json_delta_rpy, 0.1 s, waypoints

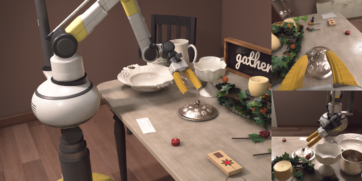R 566 -276 106, 11 -78 -61, -99 -14 0, 66. Camera -337 -1812 867, 34 86 -39, 92 -39 -7

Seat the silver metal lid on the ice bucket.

{"arm": {"position": {"x": -0.1, "y": -1.6, "z": -2.4}}}
